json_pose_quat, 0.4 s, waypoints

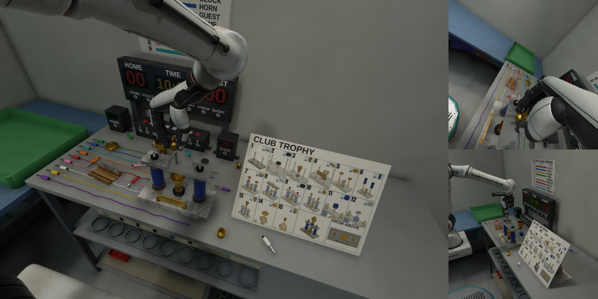R 522 0 271, 1 -2 -100, 24 97 -2, 16, tips 21 45 177, 34 81 178, 9 84 178, -15 61 79, -31 60 72. Base. Camera 92 -240 634, 77 16 -62, 26 -96 8
{"arm": {"position": [0.522, 0.000, 0.271], "rotation": [0.004, 0.119, 0.993, -0.011], "gripper": 0.016, "thumb": [0.021, 0.045, 0.177], "index": [0.034, 0.081, 0.178], "middle": [0.009, 0.084, 0.178], "ring": [-0.015, 0.061, 0.079], "little": [-0.031, 0.060, 0.072]}, "base": [0.000, 0.000, 0.000]}

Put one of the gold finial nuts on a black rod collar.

{"arm": {"position": [0.534, 0.060, 0.269], "rotation": [-0.001, -0.118, 0.993, -0.005], "gripper": 0.002, "thumb": [0.024, 0.070, 0.168], "index": [0.032, 0.069, 0.174], "middle": [0.008, 0.072, 0.172]}}
